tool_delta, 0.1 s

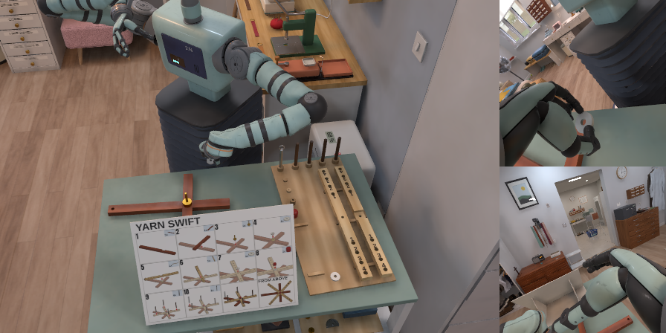R -321 687 1159, 74 42 -52, -56 -4 -83, 81, tips 13 -10 103, 18 89 104, 3 90 105. L -133 1072 1074, 9 99 13, 71 3 -70, 13, tips 14 -21 91, 14 -56 91, 5 -38 53. Base. Camera 1185, 0 72 70, 100 1 0

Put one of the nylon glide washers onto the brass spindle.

R500500500 L449506490502503483487t500497499i501505498m500500500 B500500500
